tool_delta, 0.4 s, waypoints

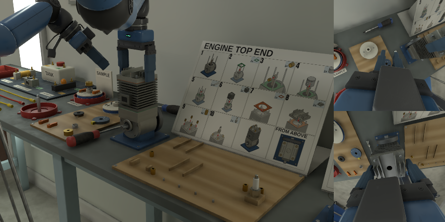R -84 228 1012, 0 100 0, 75 0 -67, 90. L -199 226 1155, 65 74 15, 23 0 -97, 24. Base. Camera 415, 0 31 95, 100 0 0

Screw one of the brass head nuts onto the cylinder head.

R500500470501501500500 L499500499501500499500 B500500500
